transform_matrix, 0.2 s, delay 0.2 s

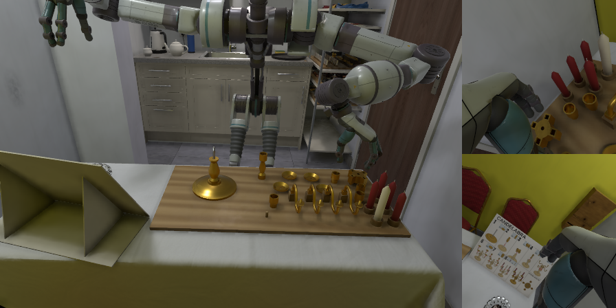R 604 -509 488, 0 0 -100, 100 0 0, 119, tips 21 -14 152, 30 130 154, 6 130 155. L 510 391 107, 0 -1 -100, -21 -98 1, 68, tips 21 -14 153, 34 -102 155, 9 -102 155. Base. Camera 1419 96 565, -88 -14 -46, -16 99 1
right matrix: -0.001 1.000 0.000 0.604 1.000 0.001 0.001 -0.509 0.001 0.000 -1.000 0.488; gripper: 0.119; thumb: 0.021 -0.014 0.152; index: 0.030 0.130 0.154; middle: 0.006 0.130 0.155
left matrix: 0.977 -0.212 -0.001 0.510 -0.212 -0.977 -0.010 0.391 0.002 0.010 -1.000 0.107; gripper: 0.068; thumb: 0.021 -0.014 0.153; index: 0.034 -0.102 0.155; middle: 0.009 -0.102 0.155
base: 0.000 0.000 0.000

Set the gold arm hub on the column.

right matrix: -0.001 1.000 -0.002 0.604 1.000 0.001 0.000 -0.510 0.000 -0.002 -1.000 0.488
left matrix: 0.982 -0.190 -0.001 0.506 -0.190 -0.982 -0.004 0.410 0.000 0.004 -1.000 0.089; thumb: 0.021 -0.013 0.153
